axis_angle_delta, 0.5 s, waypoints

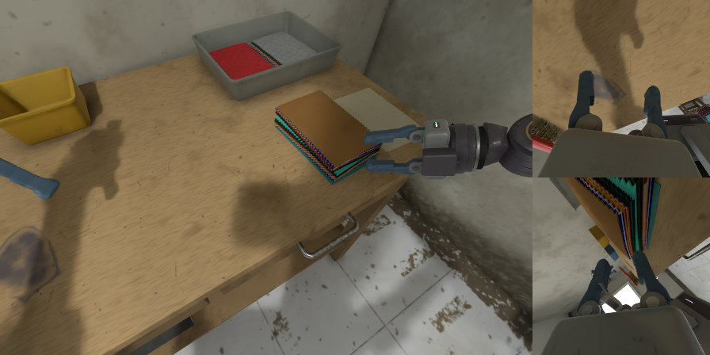R 474 -188 844, 35 84 -41, -41 -26 -87, 32. L 413 291 890, 14 -4 -99, -30 -96 0, 72. Base. Head -3 54. Camera 232 -4 1126, 58 -3 -81, -5 -100 0

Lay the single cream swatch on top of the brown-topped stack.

right position: 4.0 -7.0 2.1; rotation: -0.62 0.00 -0.79 20.3
left position: 0.0 0.0 0.0
base: 0.0 0.0 0.0
